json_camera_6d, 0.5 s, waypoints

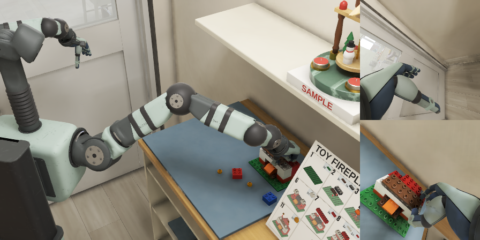R 328 132 1404, 0 71 71, 88 -33 34, 17, tips 14 19 91, 14 58 91, 5 38 52, -8 36 47. L -374 -233 1707, 5 79 60, -28 59 -76, 81, tips 13 10 103, 18 -89 104, 3 -89 105, -11 -90 102. Base. Camera 1063, -5 -79 -61
{"right": {"position": [0.328, 0.132, 1.404], "rotation": [-0.475, -0.623, 0.622, 0.880, -0.333, 0.339], "gripper": 0.017, "thumb": [0.014, 0.019, 0.091], "index": [0.014, 0.058, 0.091], "middle": [0.005, 0.038, 0.052], "ring": [-0.008, 0.036, 0.047]}, "left": {"position": [-0.374, -0.233, 1.707], "rotation": [0.959, 0.132, -0.252, -0.280, 0.592, -0.756], "gripper": 0.081, "thumb": [0.013, 0.010, 0.103], "index": [0.018, -0.089, 0.104], "middle": [0.003, -0.089, 0.105], "ring": [-0.011, -0.090, 0.102]}, "base": [0.000, 0.000, 0.000]}

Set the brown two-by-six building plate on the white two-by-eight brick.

{"right": {"position": [0.333, 0.134, 1.403], "rotation": [-0.462, -0.639, 0.615, 0.881, -0.252, 0.399], "gripper": 0.002, "thumb": [0.014, 0.026, 0.088], "index": [0.015, 0.050, 0.088], "middle": [0.005, 0.038, 0.052], "ring": [-0.008, 0.036, 0.047]}, "left": {"position": [-0.374, -0.233, 1.707], "rotation": [0.959, 0.131, -0.252, -0.280, 0.592, -0.756], "gripper": 0.081, "thumb": [0.013, 0.010, 0.103], "index": [0.018, -0.089, 0.104], "middle": [0.003, -0.089, 0.105], "ring": [-0.011, -0.090, 0.102]}, "base": [0.000, 0.000, 0.000]}
